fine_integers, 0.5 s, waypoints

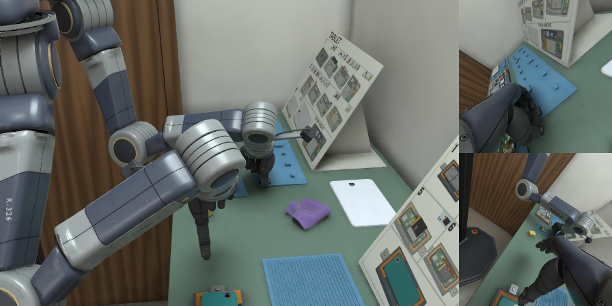R 318 -186 115, 0 9 -100, 3 100 9, 96, tips 15 -12 123, 21 106 124, 4 106 125, -13 107 122, -28 104 102. L 463 139 3, 0 3 -100, -11 -99 -3, 6, tips 18 -31 106, 18 -60 107, 7 -44 73, -10 -40 65, -22 -39 58. Base. Camera 324 -816 559, 5 90 -44, 100 -7 -3
31834,-18579,11460,-422,-31371,-1382,9600,1502,-1227,12299,2109,10568,12423,381,10610,12505,-1252,10672,12161,-2813,10438,10221,46305,13891,315,-31104,1668,-9,620,1754,-3080,10605,1814,-6002,10724,661,-4398,7325,-992,-4000,6518,-2161,-3950,5847,0,0,0

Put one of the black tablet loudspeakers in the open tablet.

31839,-18587,11456,-423,-31375,-1386,9600,1492,-1200,12307,2112,10562,12425,384,10615,12500,-1256,10666,12164,-2816,10434,10224,46319,13882,1209,-31100,1668,-8,0,1821,-3553,10453,1818,-5640,10571,665,-4403,6804,-985,-3993,5954,-2098,-3952,5443,2,-3,-2
